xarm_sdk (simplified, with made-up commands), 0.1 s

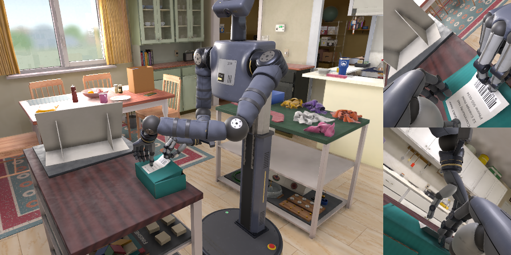R 461 4 928, 76 -3 -65, 64 -3 76, 0, tips 14 38 124, 22 49 125, 7 50 125, -10 43 56, -22 42 51. L 548 -4 930, 0 1 -100, 5 100 1, 41, tips 15 -19 125, 21 -74 126, 4 -75 126, -12 -75 122, -27 -77 109. Base. Camera 988 990 1468, -52 -78 -34, -83 56 -2
right.set_servo_cartesian([460.7, 4.3, 928.4, 130.2, -0.3, 87.6])
right.set_gripper_position(0)
right.move_thumb(14.0, 38.0, 124.1)
right.move_index(22.4, 49.2, 124.7)
right.move_middle(6.6, 49.8, 125.0)
right.move_ring(-10.2, 43.1, 56.0)
right.move_little(-21.6, 41.7, 51.1)
left.set_servo_cartesian([548.0, -4.4, 930.1, 179.3, 0.2, 177.0])
left.set_gripper_position(361)
left.move_thumb(15.1, -18.9, 124.6)
left.move_index(21.0, -74.4, 125.6)
left.move_middle(4.2, -74.8, 125.6)
left.move_ring(-12.1, -75.4, 121.9)
left.move_little(-27.2, -77.2, 109.0)
base.move(0.0, 0.0, 0.0)

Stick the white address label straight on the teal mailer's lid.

right.set_servo_cartesian([461.2, 4.2, 928.7, 130.2, -0.3, 87.6])
right.move_thumb(14.1, 46.6, 121.3)
right.move_index(21.4, 44.6, 122.8)
right.move_middle(6.0, 45.5, 122.8)
right.move_ring(-10.6, 42.6, 56.3)
right.move_little(-20.7, 41.0, 51.9)
left.set_servo_cartesian([548.3, -4.3, 930.4, 179.4, 0.1, 177.0])
left.set_gripper_position(364)
left.move_thumb(15.0, -18.9, 124.6)
left.move_index(21.0, -74.5, 125.7)
left.move_middle(4.2, -74.7, 125.6)
left.move_ring(-12.1, -75.2, 121.8)
left.move_little(-27.3, -77.0, 109.0)
